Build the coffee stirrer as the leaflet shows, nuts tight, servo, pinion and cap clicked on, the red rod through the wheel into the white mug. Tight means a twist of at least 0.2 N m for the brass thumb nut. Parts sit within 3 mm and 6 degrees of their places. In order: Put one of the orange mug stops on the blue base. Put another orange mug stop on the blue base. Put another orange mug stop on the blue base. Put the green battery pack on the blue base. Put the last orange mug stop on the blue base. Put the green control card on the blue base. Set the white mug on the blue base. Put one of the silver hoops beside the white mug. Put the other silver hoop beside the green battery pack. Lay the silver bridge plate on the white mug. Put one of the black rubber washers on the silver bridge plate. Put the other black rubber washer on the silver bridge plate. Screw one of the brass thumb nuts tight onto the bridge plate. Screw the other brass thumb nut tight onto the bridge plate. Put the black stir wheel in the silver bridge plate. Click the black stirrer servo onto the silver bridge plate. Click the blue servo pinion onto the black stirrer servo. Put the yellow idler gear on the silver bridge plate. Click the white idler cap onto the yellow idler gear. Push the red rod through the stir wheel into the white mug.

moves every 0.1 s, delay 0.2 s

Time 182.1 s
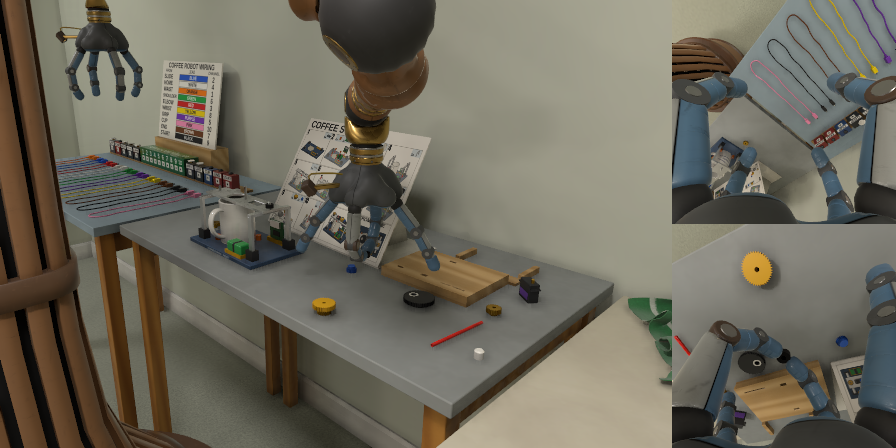C518 R515596492501600500533500594014t500483661i626500672m500517661r372500671e513496390 L344535637500600500430500571136t500582679i572500679m500427679r427500679e262413598

R463485535500486500500 Lt500491500i488500500m500512500r512500500
R462485536500486500500 Lt500489500i488500500m500512500r512500500
R462484535500486501500 Lt500488500i488500500m500512500r512500500
R463484535501485501500 Lt500488500i488500500m500512500r512500500
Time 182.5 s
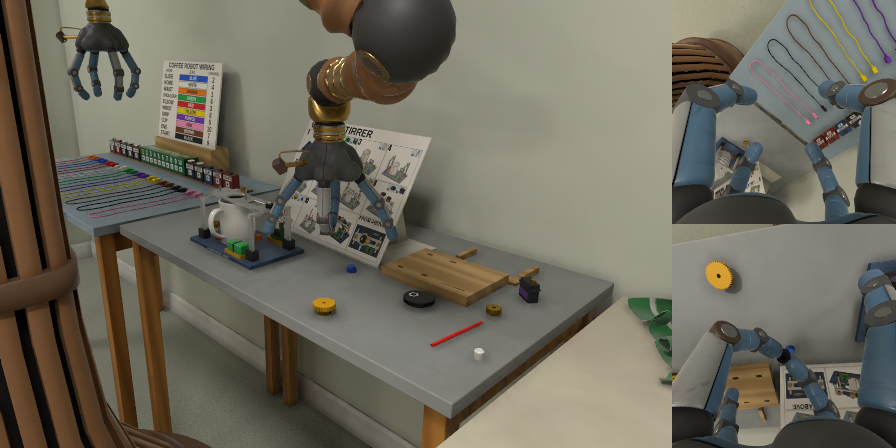C518 R498589508501600500511500599014t500484661i621500675m500517661r379500674e522499406 L344535637500600500430500571109t500570679i558500679m500442679r441500679e262413598

R463485535501485500500 Lt500488500i488500500m500512500r512500500
R463485535500486500500 Lt500487500i488500500m500513500r513500500
R463484535500486500500 Lt500487500i489500500m500512500r512500500
R463484535500485500500 Lt500487500i494500500m500506500r506500500
